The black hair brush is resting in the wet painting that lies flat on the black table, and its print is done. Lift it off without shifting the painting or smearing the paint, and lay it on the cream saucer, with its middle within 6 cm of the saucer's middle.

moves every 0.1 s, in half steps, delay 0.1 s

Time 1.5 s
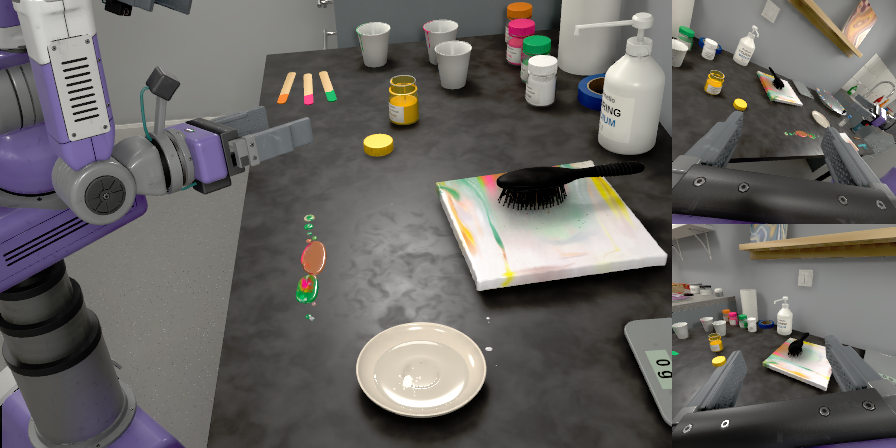C534 R477605458582507557557479420094e426528441 L422608580585520451461461417094e340531590

hold
R509502504499502503500
R524506512500504504500
R548514522499508512500
R571522533498512517500
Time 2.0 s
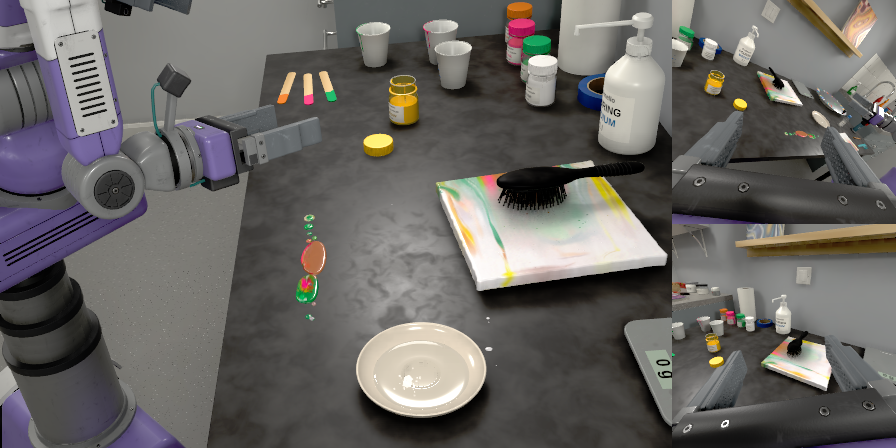C534 R481606460583509555555481419094e426528442 L422608580585520451461461417094e340531590

R587526541498516522500
R592526542498518522500
R592528542498518522500
R592530542499518523500
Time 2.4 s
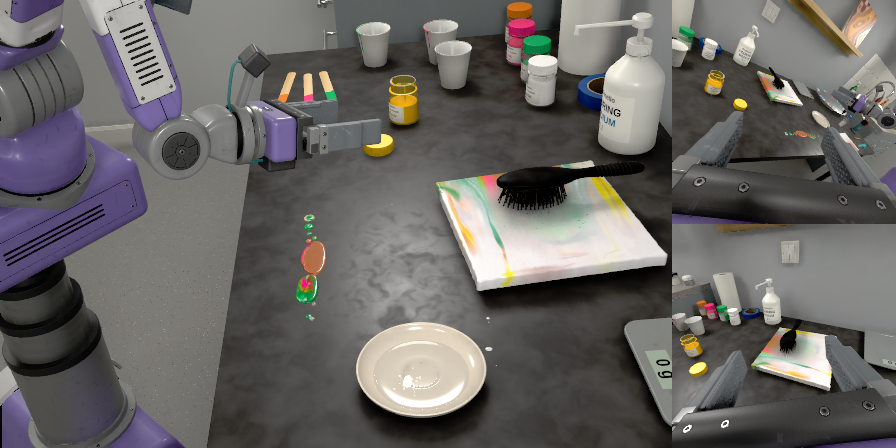C534 R500612469586523545548487413094e429526448 L422608580585520451461461417094e340531590

R592530542497518524500
R592530542497518524500
R590532543499520523500
R590532543498518522500
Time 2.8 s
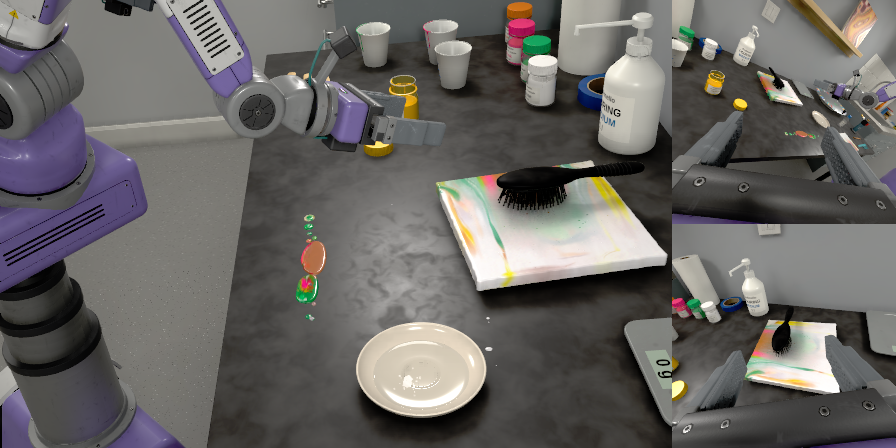C534 R520619478586538533538494408094e436528451 L422608580585520451461461417094e340531590

R577530539497514520500
R555524528498512514500
R540518520499510512500e529510543
R536516517498508510500e526502568
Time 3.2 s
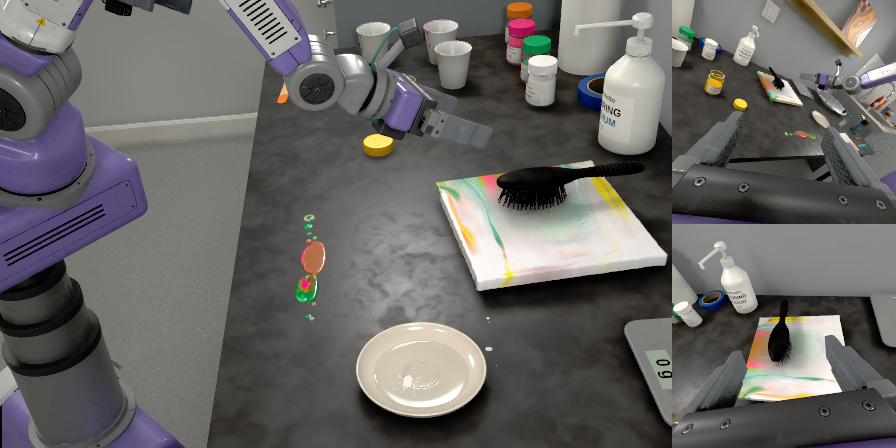C534 R535625485583550524529497404094e445534455 L422608580585520451461461417094e340531590

R541518522498508510500e529506577
R555526523498510514500e535518588
R569532529498514517500e541532596
R576538537497516520500e543546591
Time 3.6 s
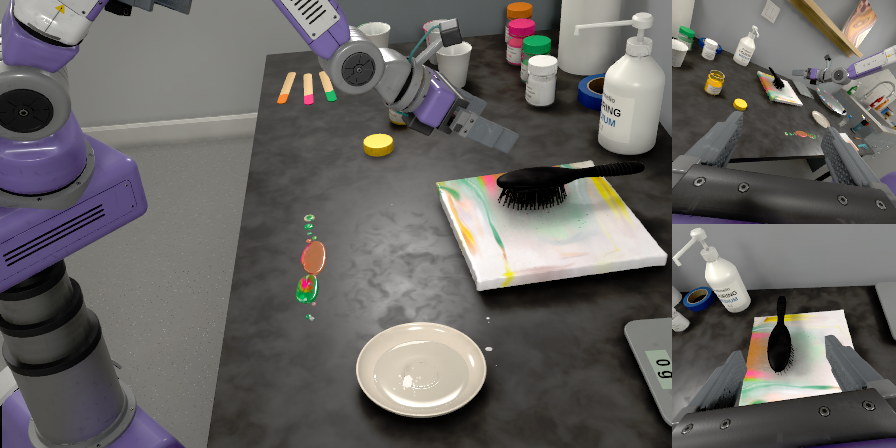C534 R546630490579558518523499403094e452536471 L422608580585520451461461416094e340531590

R575542540497516520500e544558576
R561538531498514517500e537556553
R541528519499510512500e527542531
R521516510
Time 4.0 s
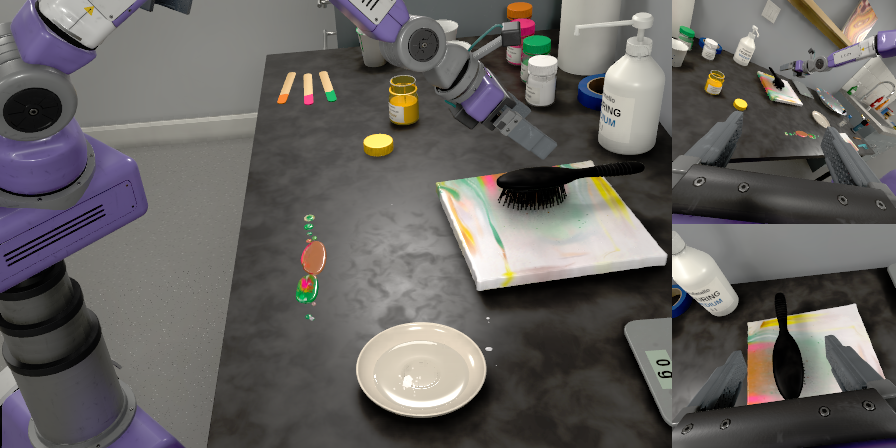C534 R561638498572569509512500401094e461547487 L422608580585520451461461417094e340531590

hold
R502502499
hold
R500502500500500500481
R500510500499500503500
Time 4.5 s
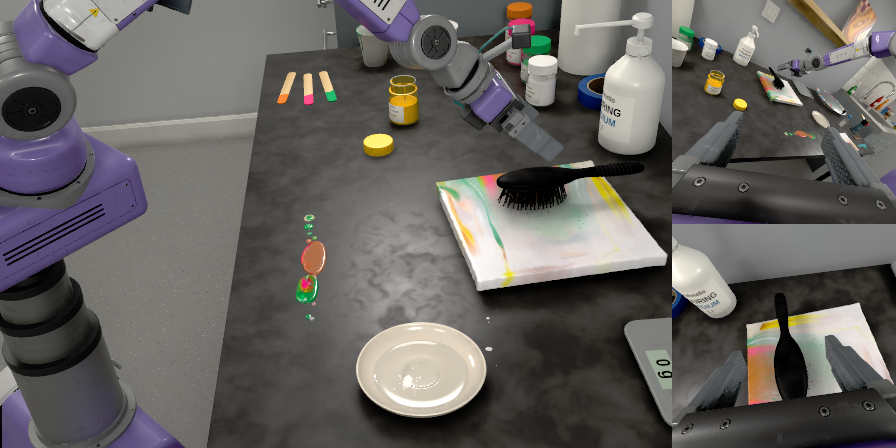C534 R562639499572569508511500401094e463550489 L422608580585520451461461417094e340531590

R502520499
R504540498500500504500
R505560502499500507500
R504568500
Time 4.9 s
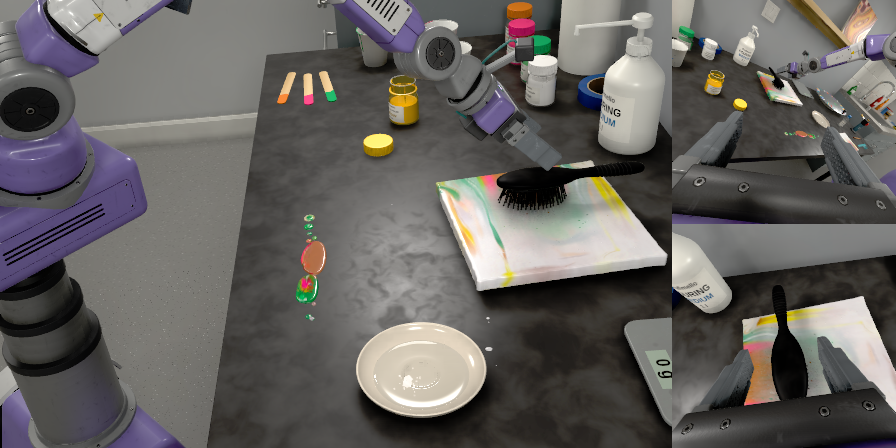C534 R563646498569572508511500401075e465554488 L422608580585520451461461417094e340531590

R505560502499500503500
R503544501
R501530502e506522512
R502516499e501512511
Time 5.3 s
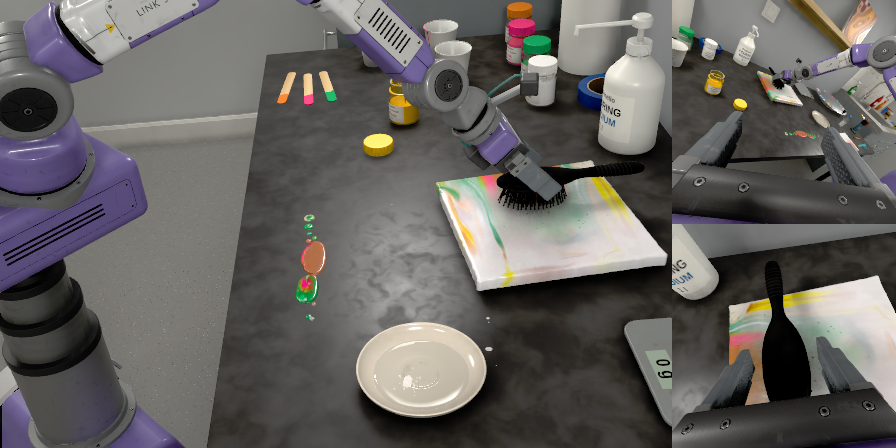C534 R564658499568573507511500401075e469563490 L422608580585520451461461417094e340531590

hold
hold
R498500501500500500460
R498500501500500500460
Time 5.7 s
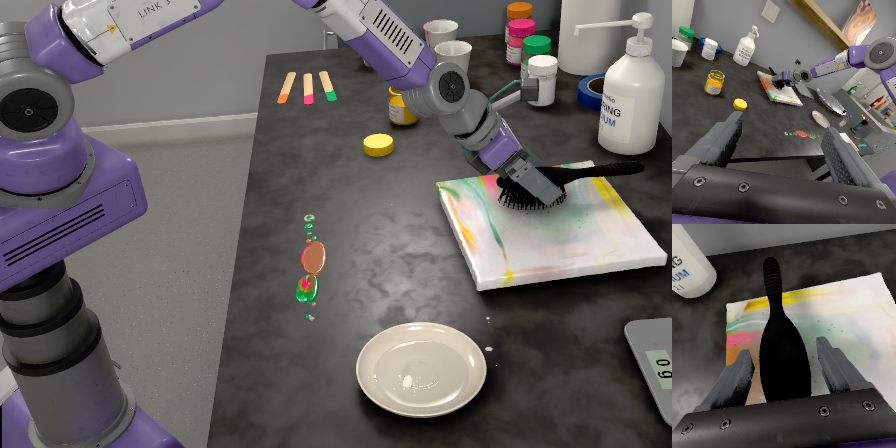C534 R564659499568573507511500401075e470565491 L422607580585520451461461417094e340531590

R500500500500500500460
hold
R500500500500500500460
R500500500500500500490
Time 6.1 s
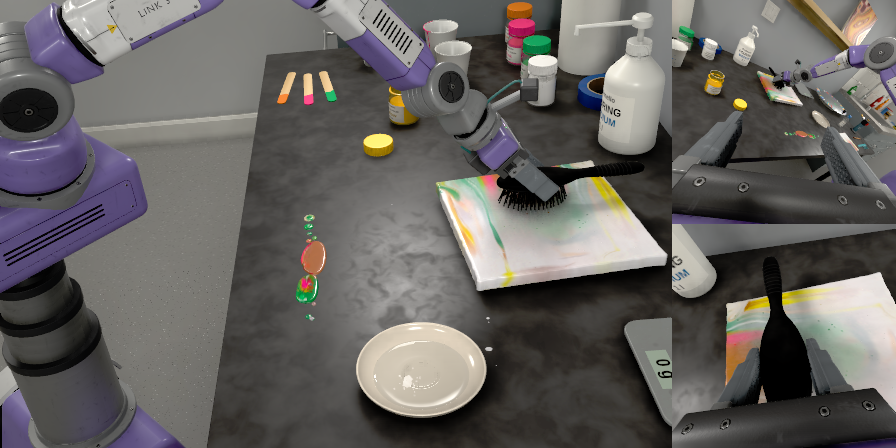C534 R564659499568573507511500401052e470564491 L422608580585520451461461417094e340531590

R500500500500500500490
R500494500500500500490
R500486500
R500472500
R500460500
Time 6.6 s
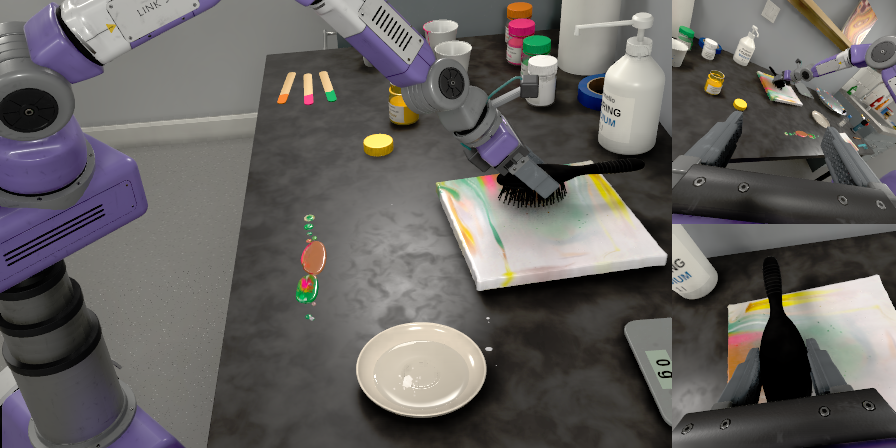C534 R564657499568573507511500401052e469563491 L422608580585520451461461417094e340531590

R501460502
R500468500
R500482500
R500492500
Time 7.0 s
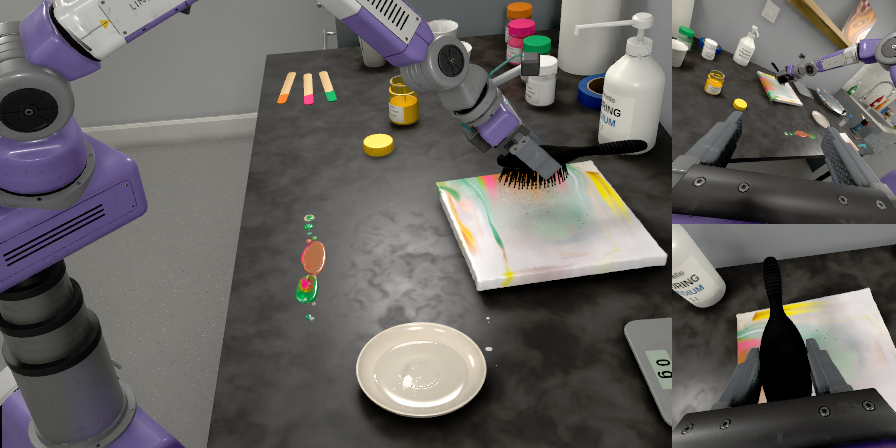C534 R564649499568573507511500401052e467558489 L422608580585520451461461417094e340531590

hold
hold
R493488490
R483476475
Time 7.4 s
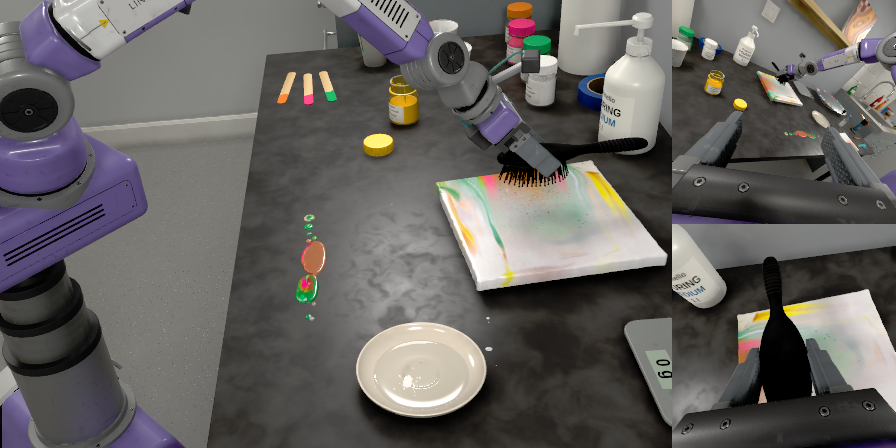C534 R564649499568573507511500401052e467557488 L422608580585520451461461417094e340531590

R467464454
R454462434
R444468423
R441478416501502502500
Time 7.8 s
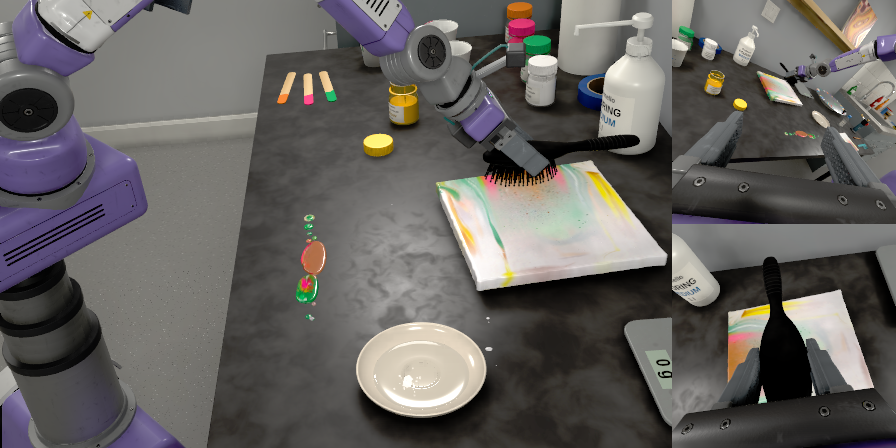C534 R556641487568573507511500401052e462548482 L422608580585520451461461417094e340531590

R439488412
R437496413
R437502413
R437504413499502503500
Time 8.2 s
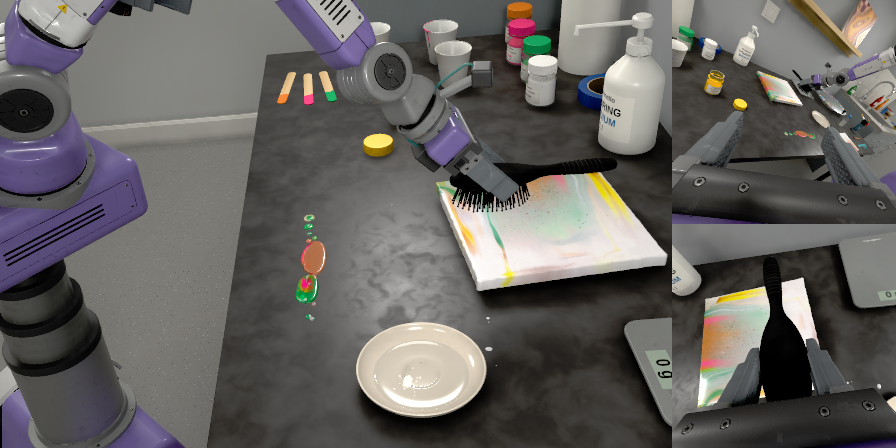C534 R542639468568573507510500401052e455539472 L422608580585520451461461417094e340531590

R437508413
R439510412500502500500
R440516414500502500500
R439520417
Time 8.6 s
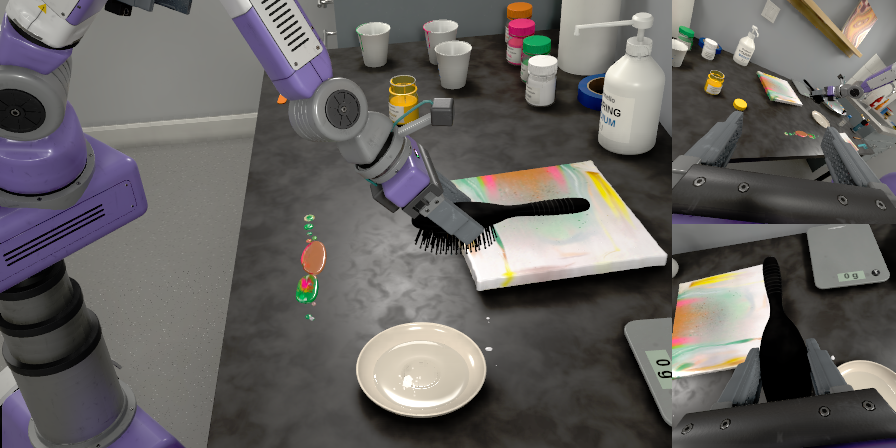C534 R528641449567574506509500400052e450535462 L422608580585520451461461417094e340531590

R441526416501502502500
R441534416
R443542421
R450542429
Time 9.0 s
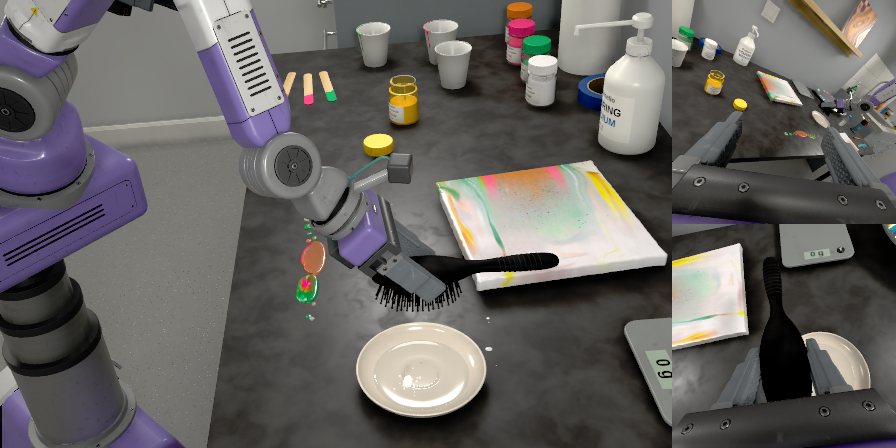C534 R514647431567574506508500400052e449538455 L422608580585520451461461417094e340531590

R463534447
R475526466
R487514484
hold
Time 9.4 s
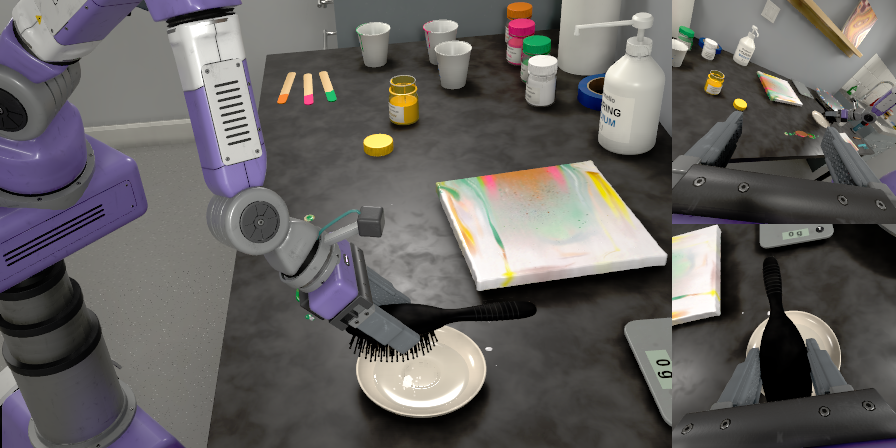C534 R507654420567574506508500400052e453544449 L422608580585520451461461417094e340531590

hold
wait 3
R503498501
hold
hold
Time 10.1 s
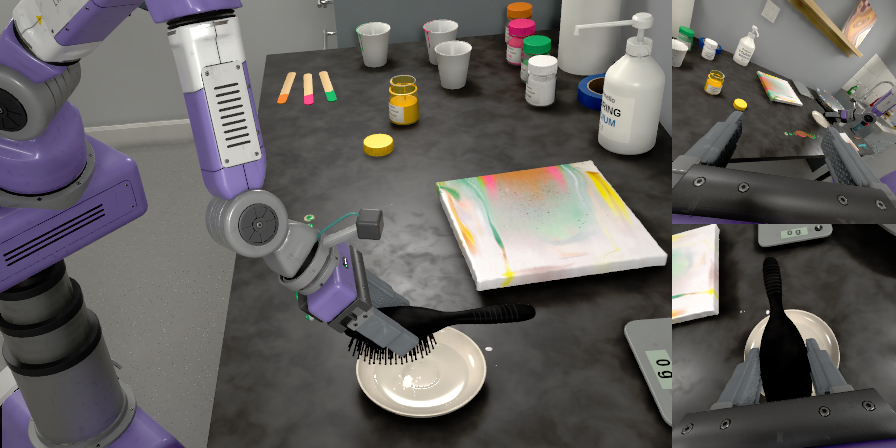C534 R507654420567574505508500400052e453544449 L422608580585520451461461417094e340531590

hold
R506506499
R512512498
R519526497498502501500
R519536497
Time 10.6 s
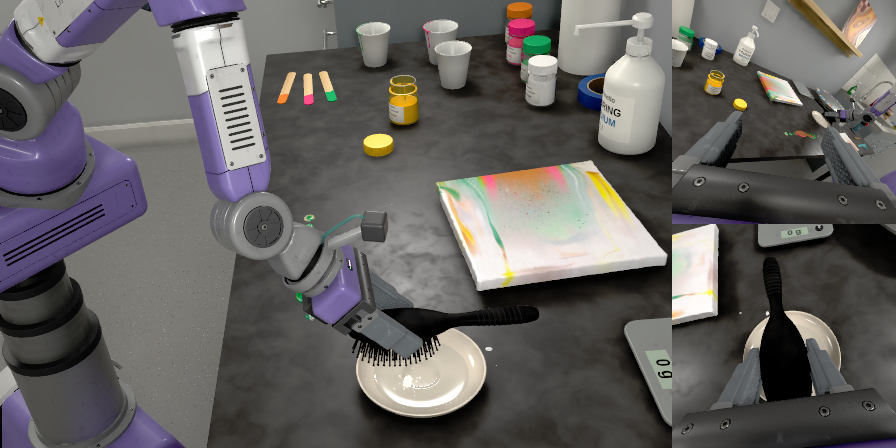C534 R509655420567574506508500400052e454546449 L422608580585520451461461417094e340531590

R514536497
R505530497
R502522499
R498516501
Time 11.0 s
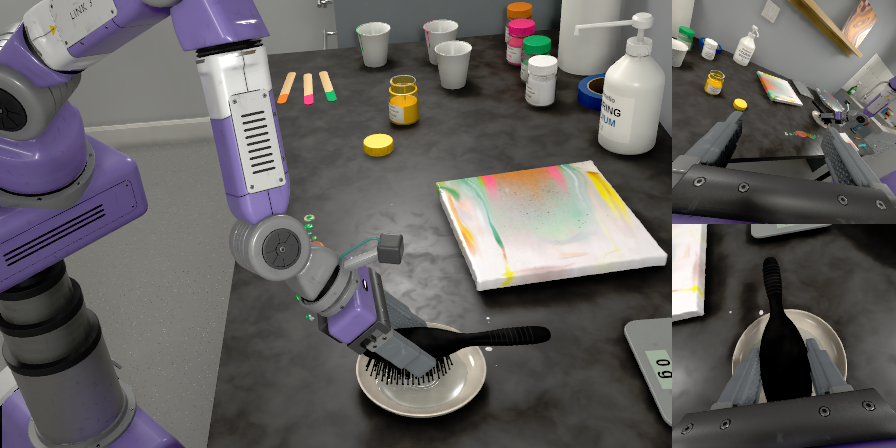C534 R512663420566575504507500400052e459553449 L422608580585520451461461417094e340531590

R500508500
R498506501500500500490
R500504500500500500490
R500502500501500502490
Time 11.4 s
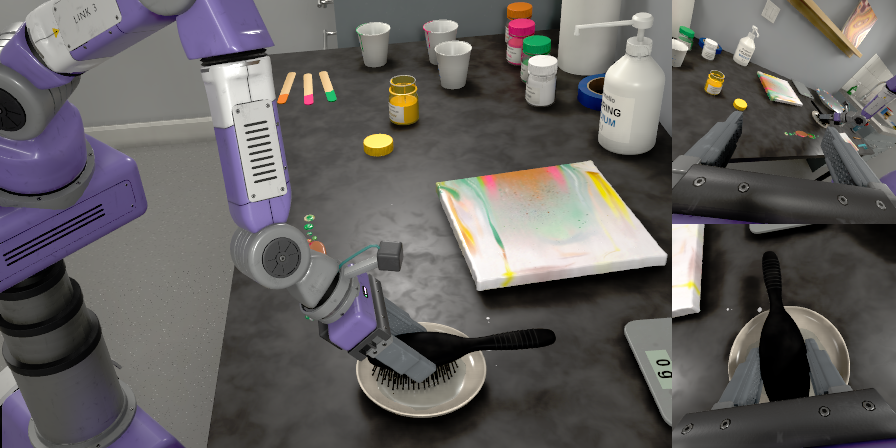C534 R512665420567574504507499400050e460554448 L422608580585520451461461417094e340531590

hold
R500502500500500500500
hold
hold
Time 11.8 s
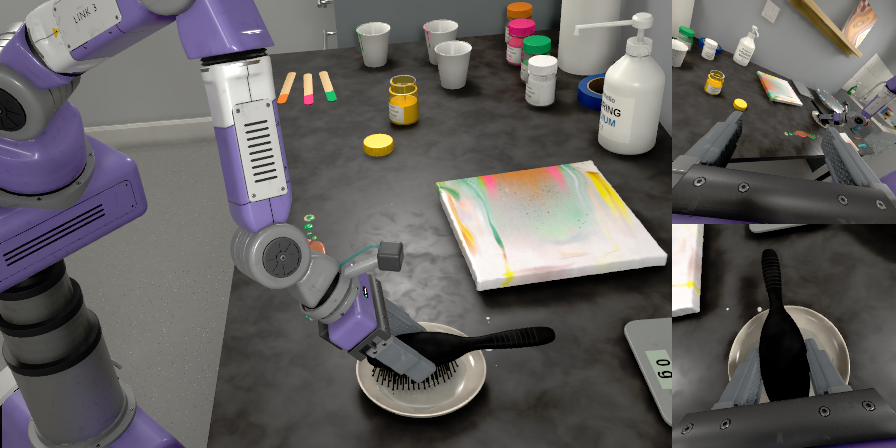C534 R512665420567574504507499400050e460554448 L422608580585520451461461417094e340531590

R500504500501500502528
hold
hold
hold
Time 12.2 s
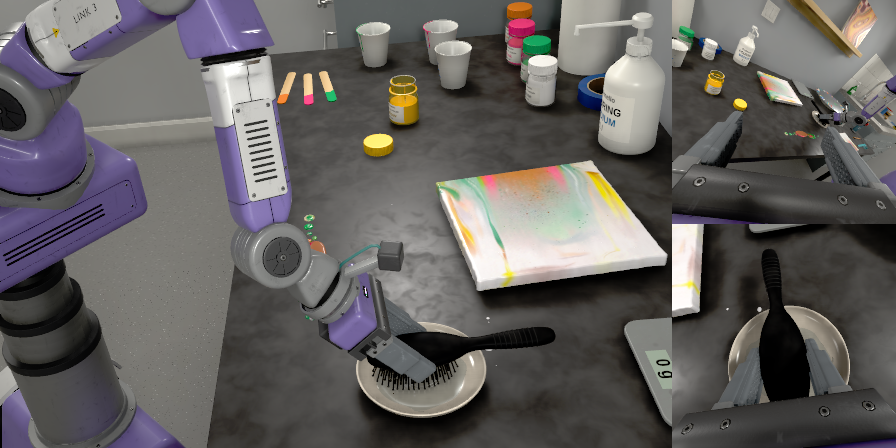C534 R512665420566575504507499400050e460554448 L422608580585520451461461417094e340531590

hold
hold
R500496500
R497488499
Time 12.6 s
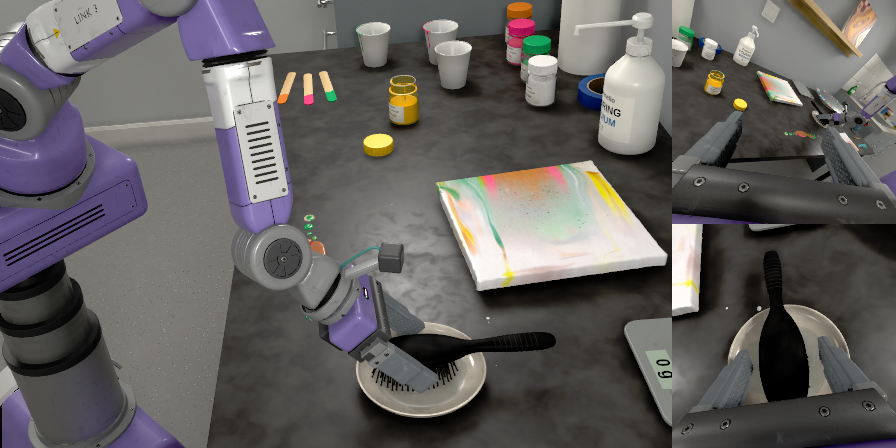C534 R512665420566575504507499400078e460554448 L422608580585520451461461417094e340531590

R493476499500500500516
R487456500
R478440500
R467430497
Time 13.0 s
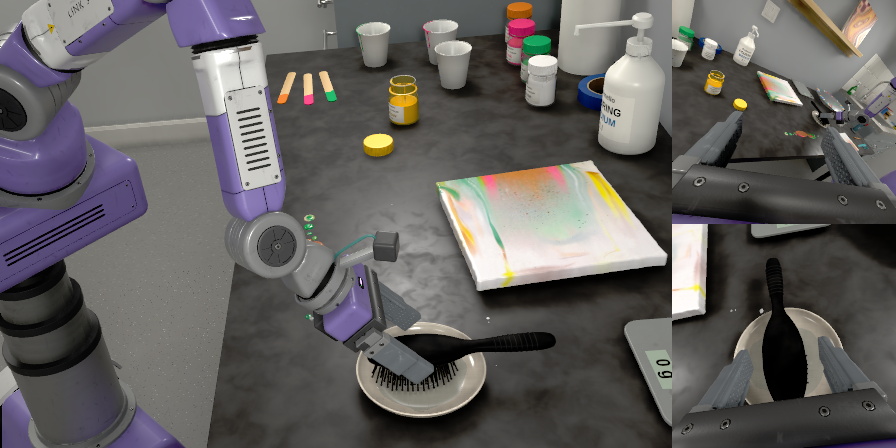C534 R510660420566575504507499400078e457549449 L422608580585520451461461417094e340531590

R458428497
R456432498
R458442497
R470458498
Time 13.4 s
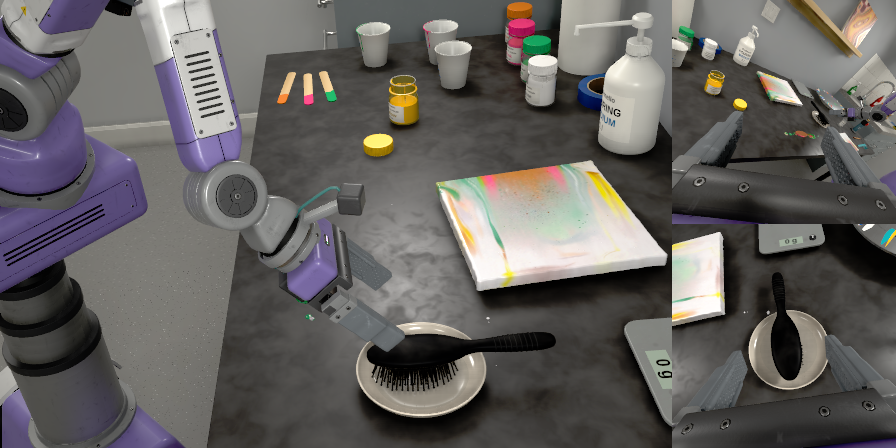C534 R502644419566575504507499400094e444536450 L422608580585520451461461417094e340531590

R481474499
R492488497
hold
hold
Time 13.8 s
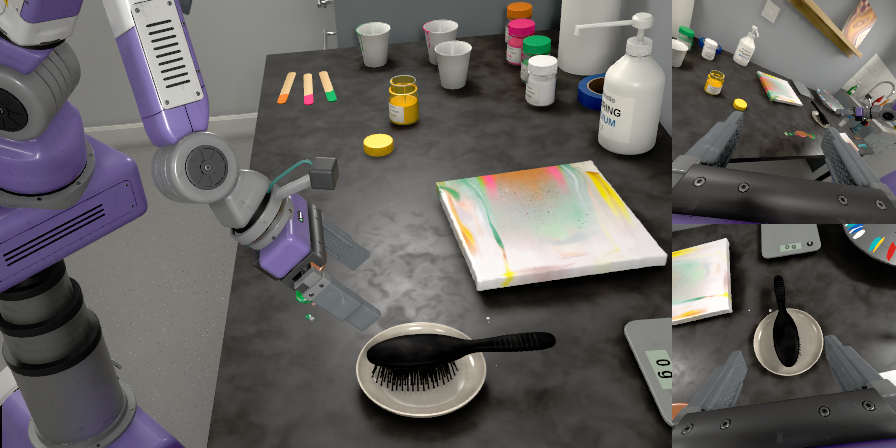C534 R497638419566575504507499400094e437530450 L422608580585520451461461417094e340531590

hold
hold
hold
hold
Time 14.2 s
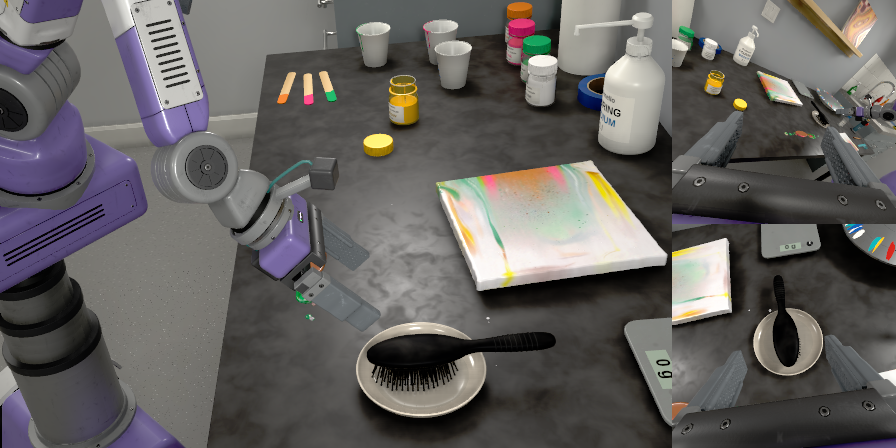C534 R497638419566575504507499400094e437530450 L422608580585520451461461417094e340531590

hold
hold
hold
hold
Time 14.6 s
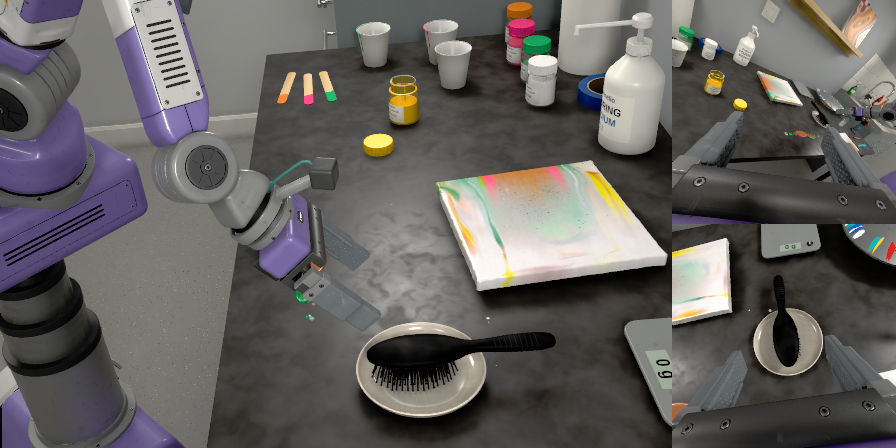C534 R497638419566575504507499400094e437530450 L422608580585520451461461417094e340531590

hold
hold
hold
hold
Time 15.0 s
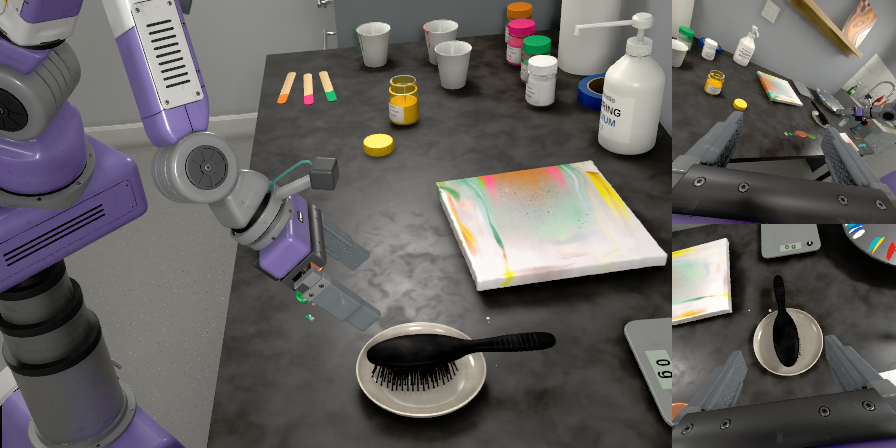C534 R497638419566575504507499400094e437530450 L422608580585520451461461417094e340531590

hold
hold
hold
hold
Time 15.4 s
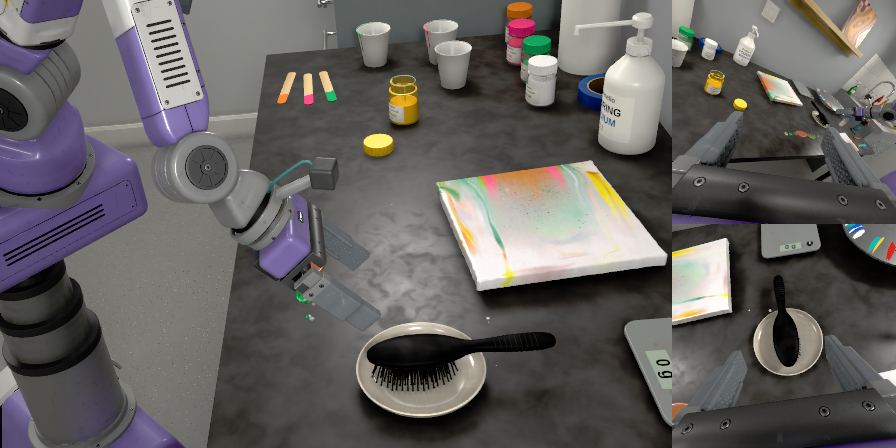C534 R497638419566575504507499400094e437530450 L422608580585520451461461417094e340531590

done
